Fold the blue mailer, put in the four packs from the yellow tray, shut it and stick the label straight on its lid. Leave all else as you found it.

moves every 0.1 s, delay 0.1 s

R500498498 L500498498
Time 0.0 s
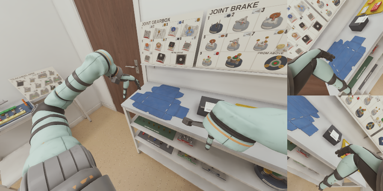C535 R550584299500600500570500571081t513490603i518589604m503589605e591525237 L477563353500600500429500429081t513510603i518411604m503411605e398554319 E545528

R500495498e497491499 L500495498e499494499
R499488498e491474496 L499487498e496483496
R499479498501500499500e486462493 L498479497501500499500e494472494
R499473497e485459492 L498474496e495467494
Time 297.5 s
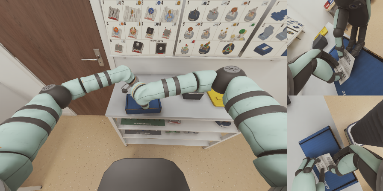C549 R498611339481552583525584453011t514529604i518553605m503551605e567550311 L498618352501600500400501495022t513476604i517443605m504441605e419566307 E500545

Lt499505501
Rt499499500m501501500
Lm500498501
Ri500501501
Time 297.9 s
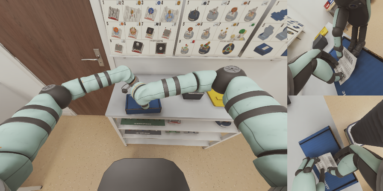C549 R498611339481552583525584453018t513526604i517558605m503554605e567550311 L498618352501600500400501495023t513477603i517441605m504441604e419566307 E500545

Ri500498501
Ri500495500
hold
hold
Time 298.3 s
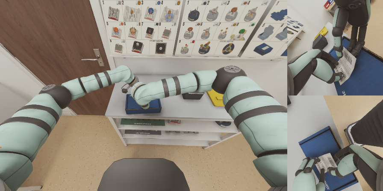C549 R498611339481552583525584452017t513525604i517555605m504554605e567550311 L498618352501600500400501495023t513477603i517441605m504441604e419566307 E500545

R499499500
hold
hold
hold
R501499498
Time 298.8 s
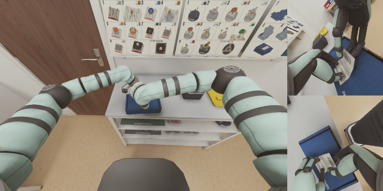C549 R498611339481552583525584452016t513525604i517554605m504554605e567550311 L498618352501600500400501495023t513477603i517441605m504441604e419566307 E500545

R501499497
R500500495
R500500494
R501500494
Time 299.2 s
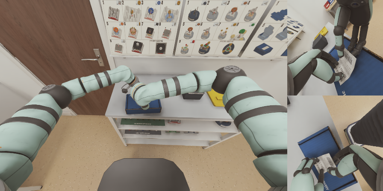C549 R498612338481552583525584453016t513525604i517554605m504554605e567550311 L498618352501600500400501495023t513477603i517441605m504441604e419566307 E500545

R501501495
R500501494
R500500493
R501499491
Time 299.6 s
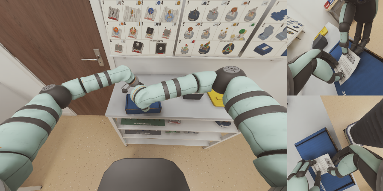C549 R498612336481552583525584453016t513525604i517554605m504554605e567550311 L498618352501600500400501495023t513477603i517441605m504441604e419566307 E500545

R501498489
R501498489
R501498489
R500498490
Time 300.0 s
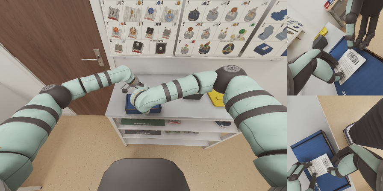C549 R499612331481552583525584453016t513525604i517554605m504554605e567549311 L498618352501600500400501495023t513477603i517441605m504441604e419566307 E500545

R500498493
R500498496
hold
hold
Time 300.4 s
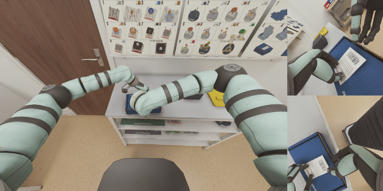C549 R499612328481552583525584453016t513525604i517554605m504554605e566549311 L498618352501600500400501495023t513477603i517441605m504441604e419566307 E500545

hold
R509497499e511501499 L499500498
R520493498e522499497 L499495496
R528490496 L501491490
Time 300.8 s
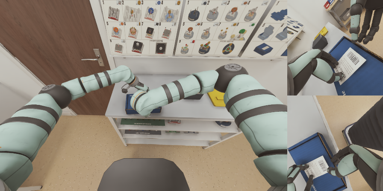C549 R500611328481552583525584453016t513525604i517554605m504554605e568548310 L498617351501600500400501495025t513478604i517440605m503441605e419566307 E500545

R533489495 L502490484t500502500i500499500e493491499
R535488495 L502495483
R535488495500500500500 L501501487
R534489496 L500506493
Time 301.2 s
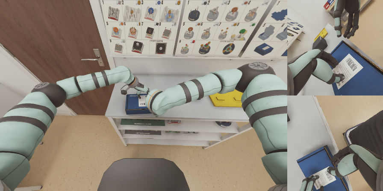C549 R514607326481552583525584453016t513525604i517554605m504554605e582545306 L498615346501600501400501495029t512481604i517440605m504440605e415563306 E500545

R533489498 L500507498
R528491498 L500507499
R522493497 L500504499
R512495498 L499499498
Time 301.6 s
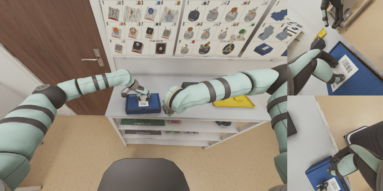C549 R528603325480552583525584453016t513525604i517554605m504554605e597541299 L498618345501600500400501495030t512482604i517439605m504440605e415565306 E500545

L499495496
L500491490
L500489485
L500495484
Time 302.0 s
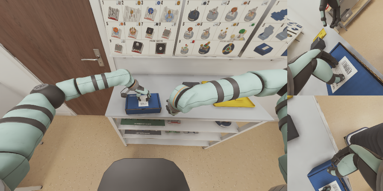C549 R531602325480552583525584452016t513525604i517554605m504554605e600540297 L498616342501600500400501495030t512482604i517439605m504439605e413564305 E500545

L501502486
L500505492
L500507498
L500506499
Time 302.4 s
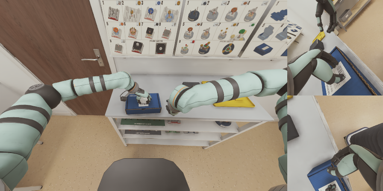C549 R531602325481552583525584453016t513525604i517554605m504554605e600540297 L499617338501600501400501495030t512482604i517439605m504439605e411564305 E500545

L500504499
L499503499
hold
hold
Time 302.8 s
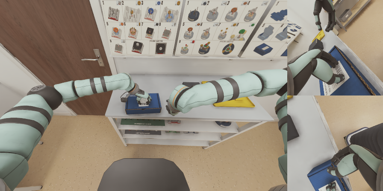C549 R531602325481552583525584453016t513525604i517554605m504554605e600540297 L499618338501600500400501495030t512482604i517439605m504440605e412565305 E500545

hold
R501497498t500493500i500506500m500506500 L499496499
R503494496t500487500i500512500m500512500 L498488499t501501501
R504492496t500484500i500516500m500514500 L493478498
R504493495m500511500 L485473496
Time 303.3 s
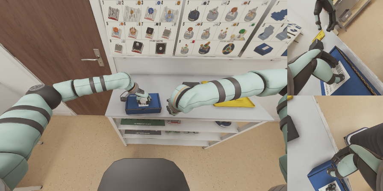C549 R532601324481553583525584452027t513520604i517559605m504559605e601539296 L498616337501600500400501495030t513482604i517439605m504439605e411563304 E500545

R503493494 L470477494
R503493495m500503500 L457484494t500499499
R503493496 L451487494
R503493496 L451487493
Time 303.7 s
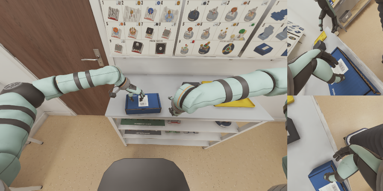C549 R534598322481552583525584453049t512509604i517570605m504570605e603537295 L486607336501600501400501495030t513482605i517439605m504439605e400558300 E500545

R503493496 L452487493
R504493496 L453487493499500501500
R505493495 L460488494e478487479
R504494495 L470491495e485489484
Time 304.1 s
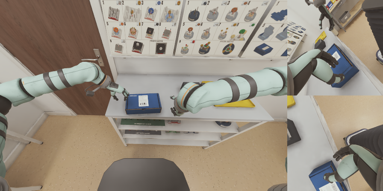C549 R536596321481552583525584453050t513508604i517571605m504570605e605535293 L465602333501600501400501495030t513482604i517439605m504439605e385553289 E500545

R503496498 L483495497
hold
hold
R500499499
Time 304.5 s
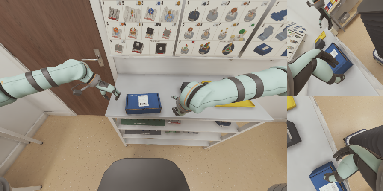C549 R537594320481552583525584453050t513508604i517571605m504570605e606534292 L456600333501600500400501495030t513482604i517439605m504439605e381550284 E500545

hold
hold
hold
R501498498
hold
